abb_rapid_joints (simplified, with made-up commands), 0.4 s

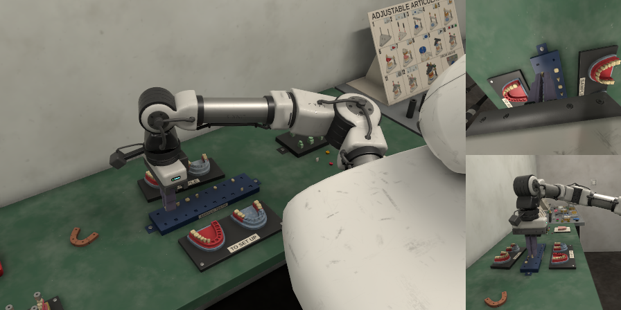R joints 26 102 -80 104 -76 97 -19, 669 225 59, 0 0 -100, 99 16 0, 5. Torso joints 459. Base. Camera -19 338 689, 75 -28 -60, -36 -93 -1
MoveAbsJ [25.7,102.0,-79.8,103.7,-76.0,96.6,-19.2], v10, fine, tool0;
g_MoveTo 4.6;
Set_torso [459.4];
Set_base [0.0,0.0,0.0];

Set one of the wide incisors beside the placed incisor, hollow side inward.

MoveAbsJ [33.5,102.7,-76.6,116.9,-72.7,96.1,-10.0], v200, fine, tool0;
g_MoveTo 0.3;
Set_base [0.1,0.0,0.0];
